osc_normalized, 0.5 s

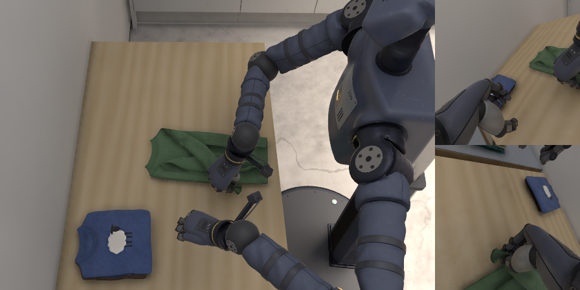R 376 99 51, -20 -23 -95, 70 65 -30, 0, tips 14 36 125, 23 49 125, 4 49 126, -13 47 122, -28 49 109. L 441 291 162, 2 -14 -99, -92 40 -7, 40, tips 15 -20 124, 21 -75 126, 4 -74 125, -13 -75 121, -27 -77 109. Base. Camera 407 781 1327, 1 -54 -84, -100 -9 4

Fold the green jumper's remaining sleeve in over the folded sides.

[-0.057, -0.199, 0.101, 0.154, -0.067, 0.213, 1.00, 0.000, 0.000, 0.000, 0.000, 0.000, 0.000, 0.000, 0.000, 0.000, 0.000, 0.000, 0.000, 0.000, 0.000, 0.000, 0.000, 0.000, 0.000, 0.000, 0.000, 0.000, 0.17, 0.000, 0.000, 0.000, 0.000, 0.000, 0.000, 0.000, 0.000, 0.000, 0.000, 0.000, 0.000, 0.000, 0.000, 0.000, 0.000, 0.000, 0.000]
